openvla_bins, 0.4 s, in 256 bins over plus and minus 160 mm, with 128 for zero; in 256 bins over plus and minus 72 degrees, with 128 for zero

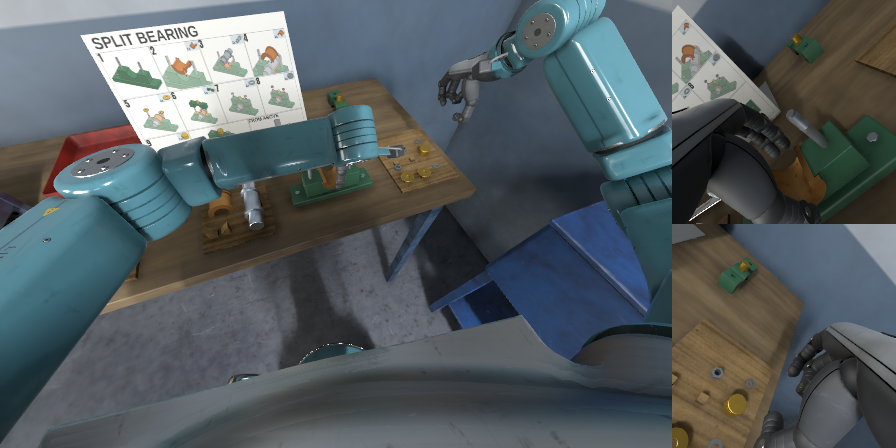R 260 -255 520, 0 53 85, -23 -82 52, 28, tips 16 17 107, 16 76 108, 6 44 74. L -7 -126 533, -4 45 89, 34 85 -41, 64, tips 15 -7 125, 21 -86 125, 4 -86 126. Base. Camera 447, 0 -53 -85

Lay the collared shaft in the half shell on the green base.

128 128 128 128 128 128 74 128 128 128 128 128 128 128 128 128 109 106 78 126 131 133 242 128 140 128 128 116 128 128 116 128 128 128 128
